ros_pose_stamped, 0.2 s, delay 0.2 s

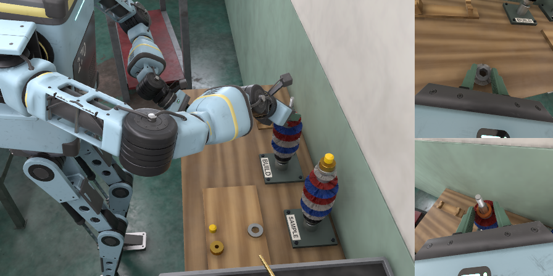R 628 -96 236, 62 49 -61, 62 -78 0, 42. L 376 96 24, 76 -21 -62, -27 -96 1, 32. Base. Camera 412 -938 971, -1 71 -70, 100 -1 -2
right_pose: {position: {x: 0.6275, y: -0.0956, z: 0.2358}, orientation: {x: -0.847, y: -0.296, z: -0.417, w: 0.146}}
right_gripper: {position: 0.0419}
left_pose: {position: {x: 0.3761, y: 0.0959, z: 0.0238}, orientation: {x: 0.892, y: -0.120, z: 0.431, w: 0.061}}
left_gripper: {position: 0.0316}
base: {forward: 0.0000, left: 0.0000, turn_left: 0.000}

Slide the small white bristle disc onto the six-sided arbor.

right_pose: {position: {x: 0.6166, y: -0.1046, z: 0.2417}, orientation: {x: -0.847, y: -0.296, z: -0.417, w: 0.146}}
left_pose: {position: {x: 0.3776, y: 0.0948, z: 0.0393}, orientation: {x: 0.892, y: -0.119, z: 0.431, w: 0.060}}
left_gripper: {position: 0.0000}
